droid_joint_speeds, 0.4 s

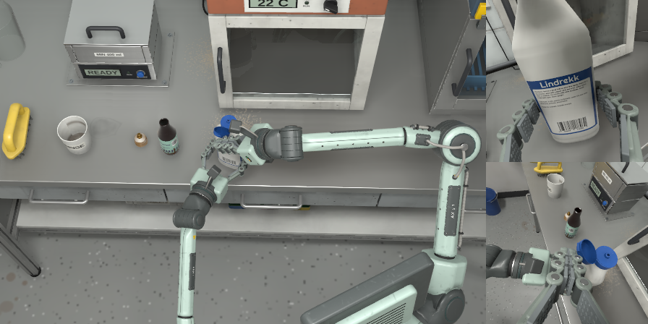R joints -36 142 60 100 -81 53 45, 656 -109 216, 71 21 -67, 28 -96 0, 0. L joints 59 10 -44 80 -100 43 -29, 700 -173 69, 38 -91 -17, -92 -38 0, 78. Torso joints 255. Camera 27 339 1565, 37 -30 -88, -68 -73 -4

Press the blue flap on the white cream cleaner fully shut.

[0.01, -0.06, 0.03, -0.22, 0.17, 0.10, -0.32, 1.00, 0.00, 0.00, 0.00, 0.00, 0.00, 0.00, 0.00, 0.35, 0.000]
